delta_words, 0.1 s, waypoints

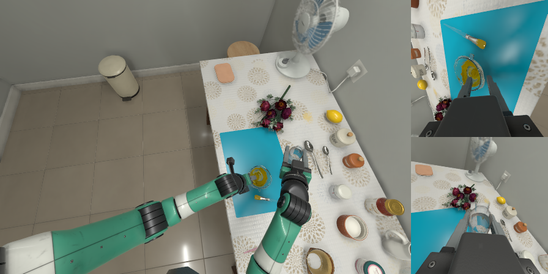R 327 573 168, 42 48 77, 91 -27 -33, 44. L 193 733 86, 53 83 18, -79 56 -26, 34. Base. Camera 781, 0 93 36, 100 0 0

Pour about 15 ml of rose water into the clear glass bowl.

R left 5 down 49 near 21 tipnear 11 ccw 11 tipright 19 close 10 L down 12 tipnear 1 tipleft 2 close 34 B500500500
